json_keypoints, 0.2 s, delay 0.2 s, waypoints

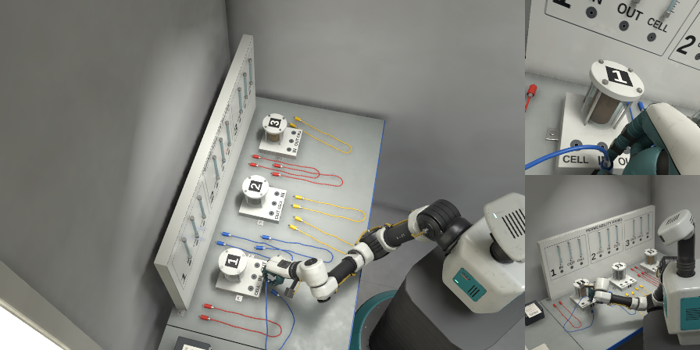R 453 -443 97, 27 -9 -96, 23 -96 15, 3, tips 15 34 124, 16 59 126, 7 45 62, -10 43 56, -22 42 51. Base. Camera 829 49 1762, -31 -43 -85, -80 61 -1
{"arm": {"points": [420.7, -432.4, 212.2, 450.6, -431.7, 95.5, 455.9, -453.6, 98.9], "thumb": [15.5, 34.4, 123.7], "index": [15.6, 59.0, 125.6], "middle": [6.6, 45.5, 62.5], "ring": [-10.1, 43.0, 56.0], "little": [-21.9, 41.6, 51.1]}, "base": [0.0, 0.0, 0.000]}

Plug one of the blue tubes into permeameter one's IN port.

{"arm": {"points": [417.8, -448.3, 214.3, 461.4, -452.9, 102.2, 460.7, -472.8, 104.5], "thumb": [16.0, 46.4, 119.7], "index": [17.7, 46.5, 121.3], "middle": [6.5, 45.2, 62.7], "ring": [-10.2, 43.3, 55.9], "little": [-21.5, 41.5, 51.1]}, "base": [-0.1, 0.0, 0.000]}
